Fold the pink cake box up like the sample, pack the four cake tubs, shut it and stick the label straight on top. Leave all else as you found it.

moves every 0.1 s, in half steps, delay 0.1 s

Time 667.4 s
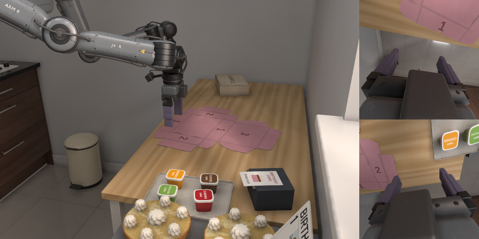C523 R494616516500600500471500404094e419539492 L487614645500600500471500404094e403575617

hold
Re492510502
Re482528507
Re473538513
Re471538514
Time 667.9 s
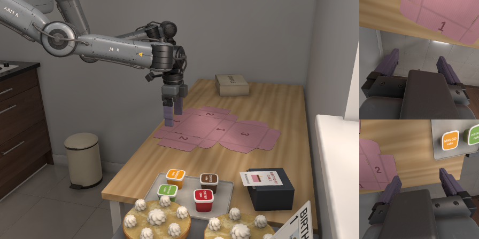C523 R495616516500600500471500404094e417542493 L487614644500600500471500404094e403575617

Re473534515
Re473530515
Re475526517
Re477522515
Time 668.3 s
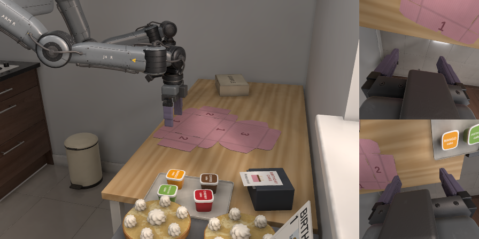C523 R494616516500600500471500404094e411549496 L487614644500600500471500404094e403575617

Re481520513
Re483516511
Re485512511
hold
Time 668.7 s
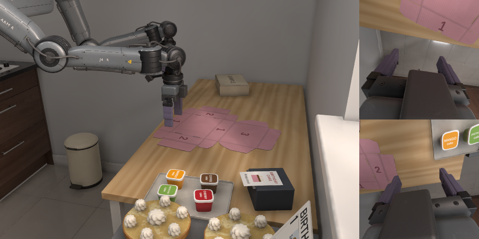C523 R494616516500600500471500404094e407553499 L487614644500600500471500404094e403575617

R500500500500500500460e491506512
R496500500500496500460e487510511 L491500487500510500500
R488500501498488500460 L476500469500524500500
R482500495498484500460 L466502454500534500500
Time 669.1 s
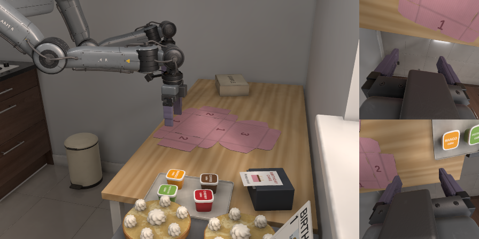C523 R494616516500600500474500404084e405555501 L486613643500600500466500406094e402575617

R482500495498482500460 L465502452500538500500
R484500499500482500460 L464500454500538500500
R482500499500482500460 L464500454500536500500
R482502495500484500466 L465500452500536500500
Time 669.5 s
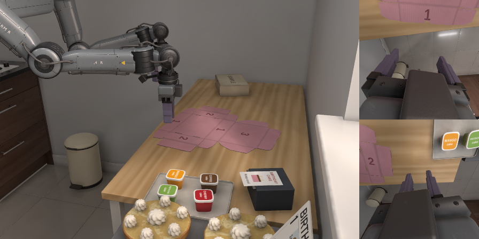C523 R490616515500600500487500401027e401558501 L478614632500600500441501419094e393577611

R482502497500484500500 L464500454500536500500
R484500497498482500500 L464500454500536500500
R484500499498482500500 L464500454500536502500
R482500499500482500500 L464500454500536502500
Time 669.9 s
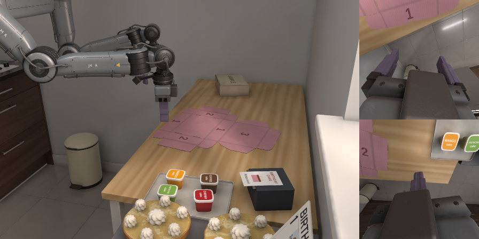C523 R486616515500600499500499400000e397561500 L470614622501600501421501439094e384578606

R482500497500484500500 L466500454498536500500
R482500497500484500500 L465500452498536500500
R484500497500482500500 L465500452500536500500
R484500497500482500500 L464500454500536500500
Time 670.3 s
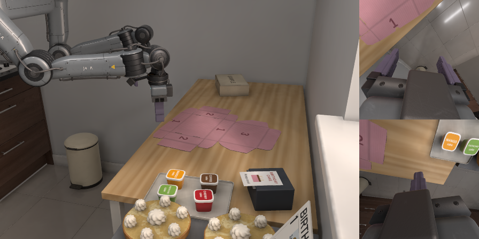C523 R482616514501600499513499401000e394564500 L462614611500600500407500463094e376577602

R482500497500484500500 L466502456500536500500
R482500499500484500500 L466502454500536502500
R482500499500482500500 L466500454500536502500e466494508
R484500497500482500500 L464500454500536500500e463494516
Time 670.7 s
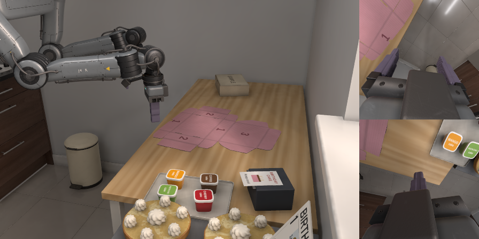C523 R478616513501600499528498404000e389567500 L454614600500600501400500494094e366575601

R484500499500484500500 L464500454500536500500e465494510
R482502499500484500500 L465500452498538500500e470494502
R484500497500482498500 L466500454498536500500e474492503
R482500497500482498500 L464500454500536500500e476492505
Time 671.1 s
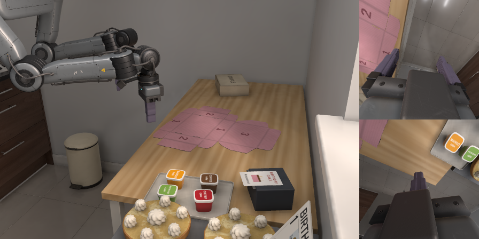C523 R475616513501600499539498408000e386568500 L447614591500600500402500518094e361574603

R482500497502482500500 L464500454500536500500e478494507
R482502497502484500500 L466502454500536500500
R482502499500482500500 L464502454500536502500
R480508499498478500500 L466512456500536502500
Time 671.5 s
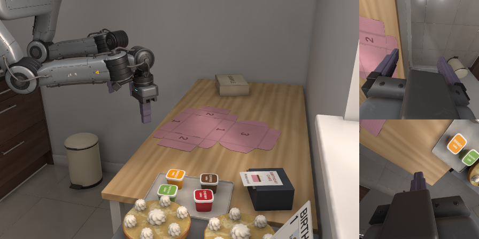C523 R471616513502600500551499414000e382570501 L439614581501600501411500545094e356573606

R476520497498476500500 L468526458498532500500
R472532496498472498500 L472542464498528500500
R468542496500470500500 L476554469500524500500
R478546497500478500500 L485554477500518500500
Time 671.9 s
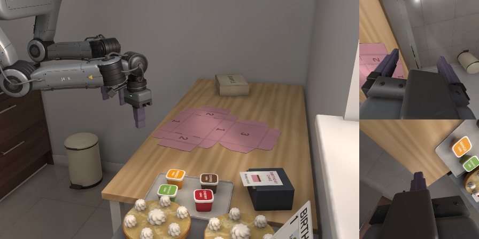C523 R465621512503600499567497426000e377572500 L432621572500600500424500565094e354573611

R490546499498490500500 L495548490
R498532500 L498534496
R500514500
hold
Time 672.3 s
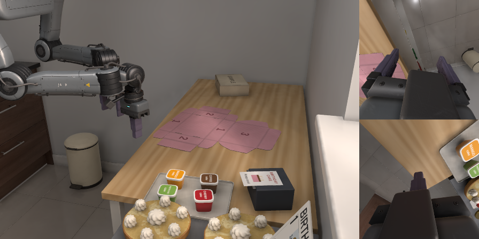C523 R463630512503600498572497431000e375573496 L431630570500600500428500569094e358574619

hold
hold
B502500501
B508502503
L502500500 B516504505
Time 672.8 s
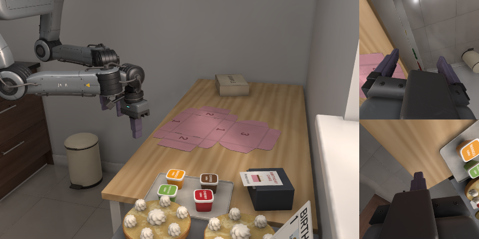C523 R463630512503600499572497431000e375573496 L431630570500600500427500569094e358574618

B524505507
B532507510
B539508513
B545510515
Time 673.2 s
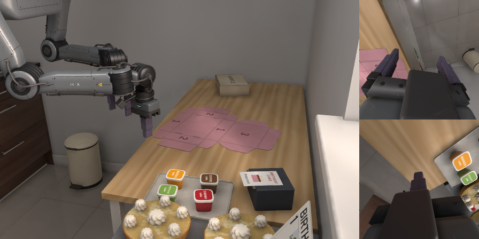C523 R474630513503600499574497433000e387573496 L440630571500600500426500567094e367574618

B551511516
B556513518
B560514520
B563514521
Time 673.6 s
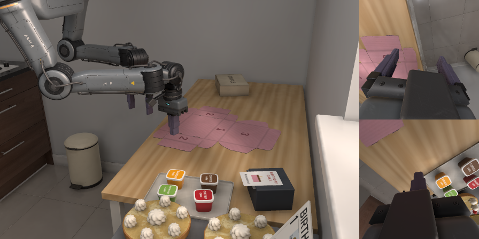C523 R498630518503600499577497436000e412573496 L462630573500600500423500563094e386574617

B565515521
B567516522
B568516522
B568515522
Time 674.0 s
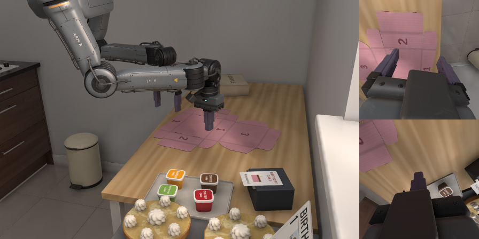C523 R530630526503600499581497442000e445573498 L490630579500600500419500558094e412574617

B566515522
B563514521
B561514520
B557513518
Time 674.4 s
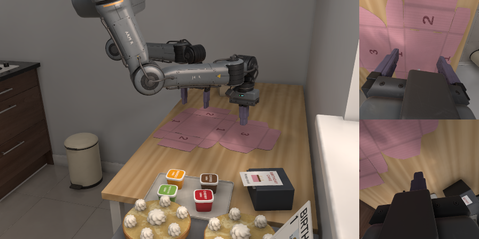C523 R562630536503600499585497447000e479573503 L519630586500600500415500552094e437574619

B552512517
B546510515
B540508513
B533507511
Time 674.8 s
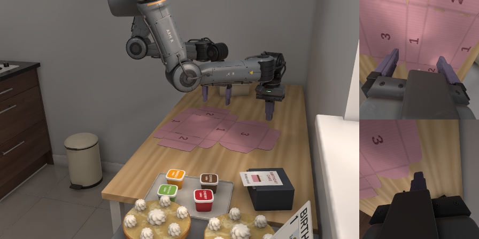C523 R587630546503600499588497452000e505573508 L541630594500600500412500548094e458574622

B525506508
B518504506
B510502504
hold
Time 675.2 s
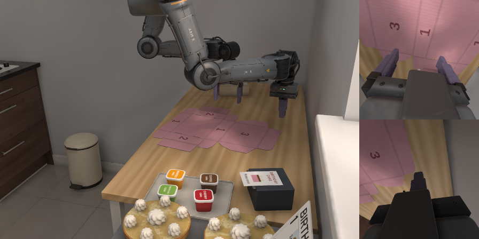C523 R600630551503600499589497454000e520573511 L552630598500600500411500545094e469574624

hold
hold
hold
hold
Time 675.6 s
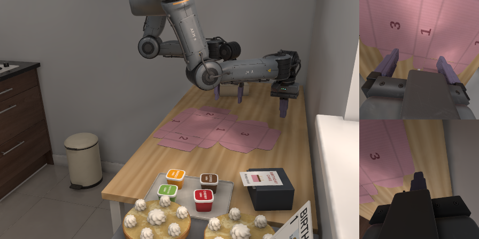C523 R599630551503600499589497454000e520573511 L552630598500600500411500545094e469574624

hold
R500534500 L500534500
R500570500 L502568501
R501584498498500499500 L502580501500502500500
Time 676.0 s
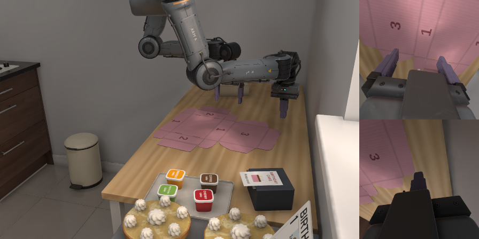C523 R599633552503600499589497454000e520573510 L552633598500600500411500545094e470574626

R503582499 L503580499
R500582500500500500500 L502578501
R499576502 L499574502
R500562500 L499560502
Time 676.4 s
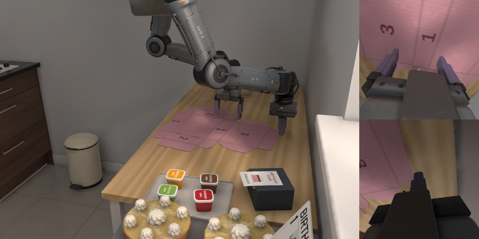C523 R600653552503600498589497454000e528571506 L553652598500600501411500546094e480575641

R501544498 L500544500
R501528498500500500500 L501528498
R500516500 L498516499
R499506502 L500506500
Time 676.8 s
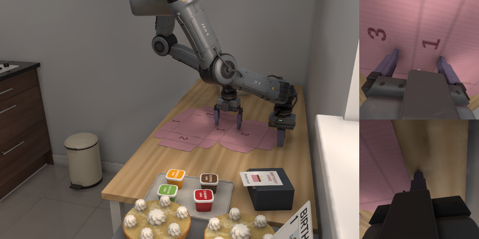C523 R600662551503600498589497454000e531570507 L553661598500600500411500546094e483575644

hold
hold
R489504507 L500510500
R481502512 L499516502
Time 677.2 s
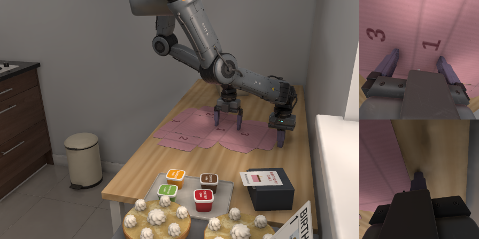C523 R599662551503600498589496454000e530570507 L553662598500600500411500546094e484575644

R476502513
R482502508 L499516502
R485504505
R485504507
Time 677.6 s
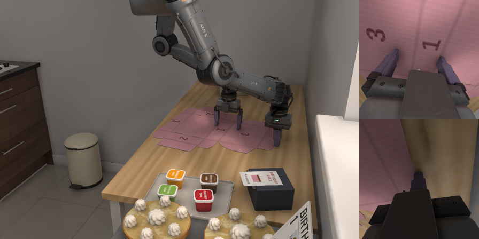C523 R597662553504600498589496454000e528571507 L553662598500600500411500546094e484575644

hold
hold
R487500506
R488496504
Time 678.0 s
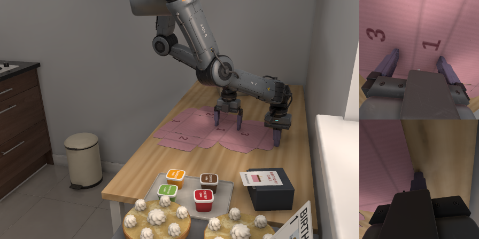C523 R597662553504600498589495454000e528571506 L553662598500600500411500546094e483575644

R485486505
R483476507
R480470510
R480474510
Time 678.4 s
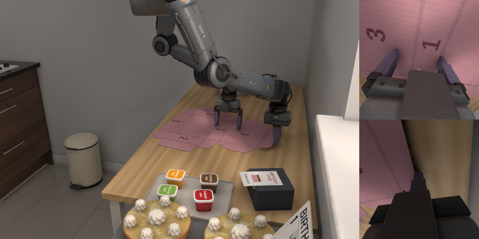C523 R596658553504600498589495454000e526572506 L553662598500600500411500546094e483575644

R500500500501498503500
R521530488500498500500
R521534488
R510524495
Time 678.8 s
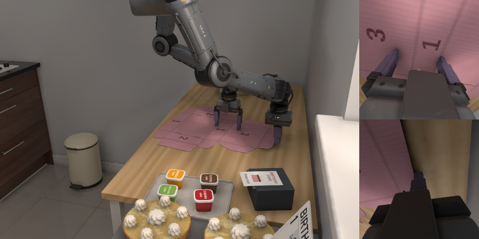C523 R598660552505600497589495455000e527571506 L553662598500600500411500546094e484575644

R492512504
R482498508
R480480508
R482464508
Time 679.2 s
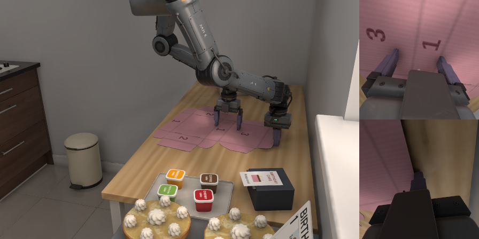C523 R596661553505600498589495455000e528571506 L553662598500600500411500546094e484575644

R474460512
R469464515501500503500
R464474519502500505500
R459484519504500508500
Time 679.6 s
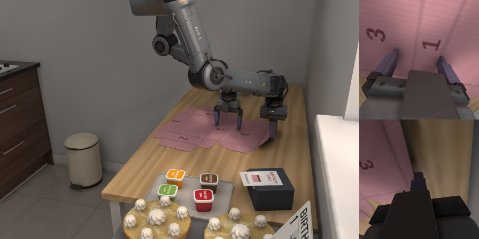C523 R592653556504600498589495454000e522573505 L553662598500600500411500546094e484575644

R454492522
R451502523502498505500
R454512522
R459518519501500503500
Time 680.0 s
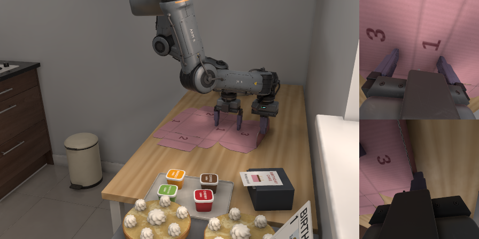C523 R583651560501600500589499455000e515575506 L553662598500600500411500546094e484575644

R473514511
R493504502
R514488490
R529476483
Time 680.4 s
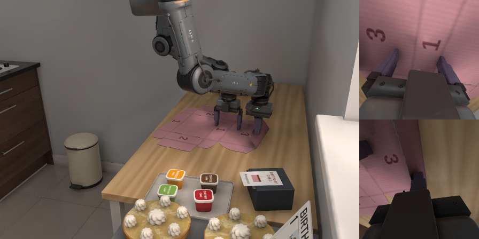C523 R579653562500600500589500454000e513576506 L553662598500600500411500546094e484575644

R535464480498500499500
R532458482499502497500 L500514500
R509472482498516499500 L502504501500498500500
R486492480500530500500 L502492501500498500460
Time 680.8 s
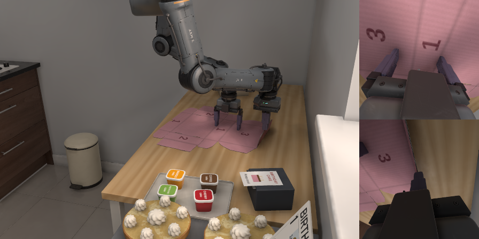C523 R585645558501600500588499453000e514575507 L553662598500600500411500546094e484575644

R474500482500536500500 L502478501500498500460
R473502480498536499500 L504470499500496500460
R475502481498536499500 L509474499500494500500
R473502482500536500500 L511480498500492500460
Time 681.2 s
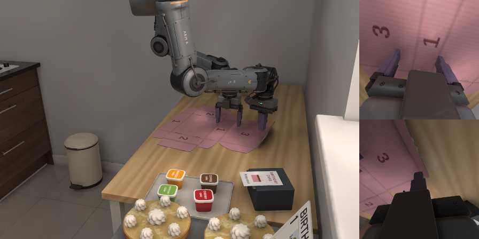C523 R580645554501600499572498431000e508577505 L554657598500600500410500544080e482575642

R472500484500536500500 L520488497500484500460
R473500482498538499500 L531494496500476500460
R475500480498538499500 L540498495500472500460
R475502480500536500500 L541500498500472500464
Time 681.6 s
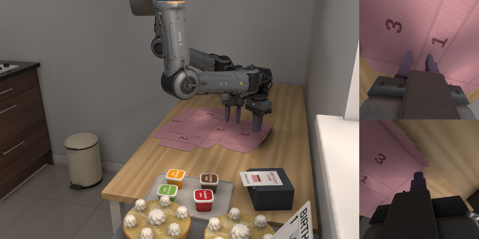C523 R574645550501600498550498413000e501578501 L559654597500600500405500531028e483576637

R474502482500536500500 L540500495500472500500
R473502482500536500500 L538500494500470500500
R473502482500536500500 L540500495500470500500
R474502482498536499500 L539502497502470501500
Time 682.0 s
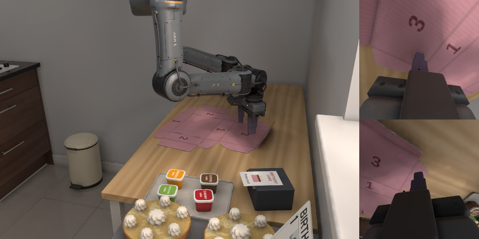C523 R568645546500600498524498403000e494578498 L568654596500600499400500509000e488577632

R474500482497536501500 L540500495502472501500
R474500482500536500500 L540500495501472498500
R473506482500536500500 L537500496501474498500
R473514482500536500500 L531502496500476500500
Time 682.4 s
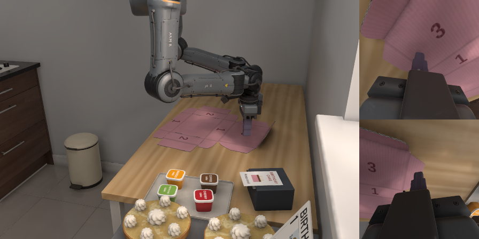C523 R562645542500600497496497400000e488577495 L576655596500600500401500487000e495578628

R474526482500536500500 L527504497500480500500
R473536482498536499500 L520506499500486500500
R473544482498536499500 L515506499500488500500
R476548483500534500500 L513510498500490500500
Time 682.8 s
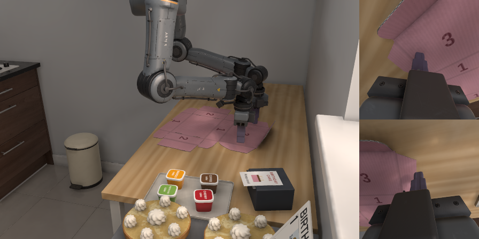C523 R556651538499600497469497405000e483577492 L582655595500600500404500473000e500578626

R483548490500524500500 L508522501
R491544495500512500500 L504530501501498498500
R498530499 L502526501
R500516500 L500516500
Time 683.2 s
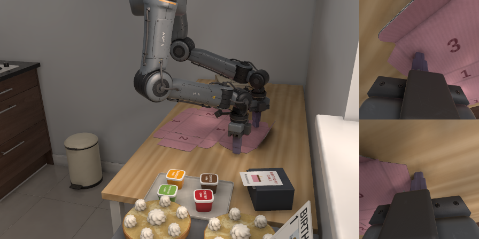C523 R553661536498600497454497411000e480576495 L583660595500600500405500469000e503577625

R500508500
L500502500
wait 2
R504502506 L500508500
R508500513 L500512500
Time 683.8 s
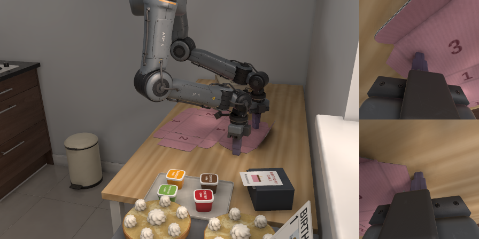C523 R553662536499600497454497411000e480576495 L583662595500600500405500469000e504577626

R512500519 L500514500
R510500519
R508500513
R505500510
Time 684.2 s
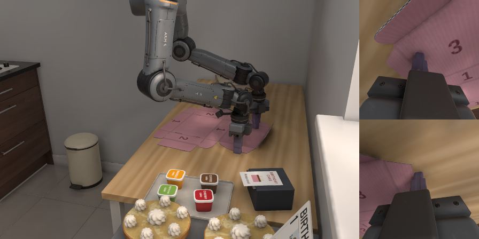C523 R555662539498600497454497411000e483577497 L583662595500600500405500469000e504577625

R506500513
hold
hold
R507496511
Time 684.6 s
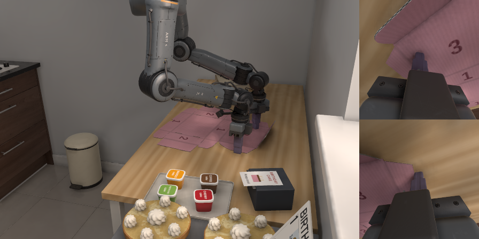C523 R555662539498600496454495411000e484577497 L583662595500600500405500469000e504577626

R506490513
R506480513
R507472515
R508468518
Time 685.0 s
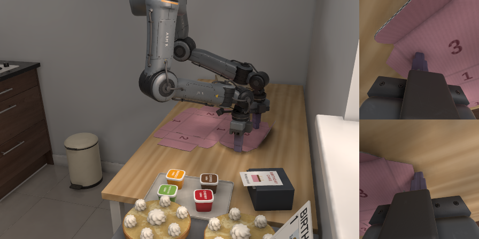C523 R555659540498600496454495411000e484577496 L584662595500600501405500470000e504577626

R508470518
R499498497501500498500
R487528476498500499500
R487534476
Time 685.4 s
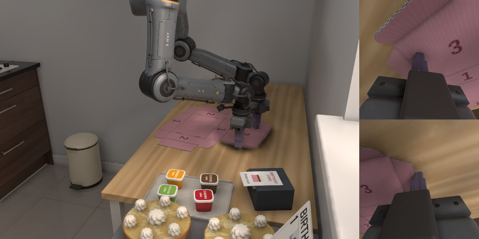C523 R555657540498600495454495411000e484577495 L584662595500600500405500470000e504577626

R495526490
R504512508
R507500515
R510482519
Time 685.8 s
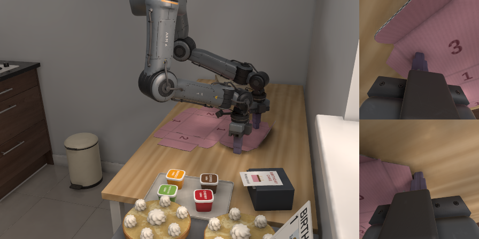C523 R555662539498600495454495411000e484577496 L584662595500600500405500470000e504577626

R509464516
R513458524503500499500
R515462529505500498500
R518472534506500496500
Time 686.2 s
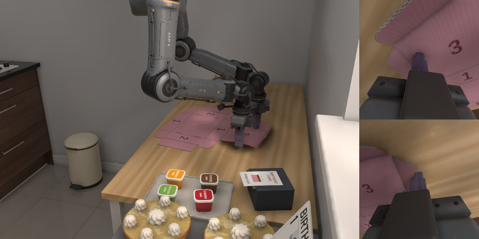C523 R556655542498600495454495411000e486577496 L584662595500600501405500470000e504577626

R521484537506500496500
R522494540505500498500
R520498539504500499500
R519504536
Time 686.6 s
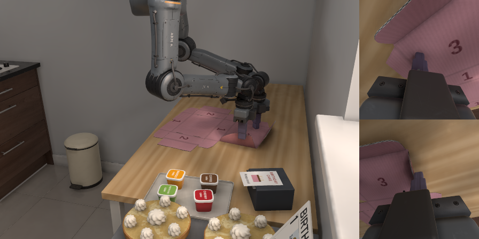C523 R561652551500600499454499411000e489578499 L584662595500600500405500470000e504577626

R518514534
R515524529
R513532524
R507538515
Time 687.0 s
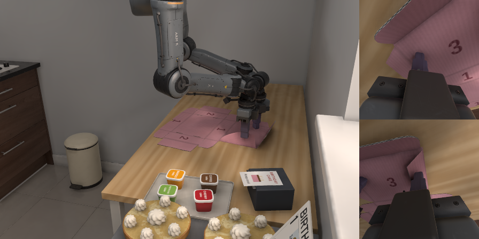C523 R565655558500600500454500411000e494578505 L584662595500600500405500470000e504577626

R502540507
R500526500
R497506497
R492478487
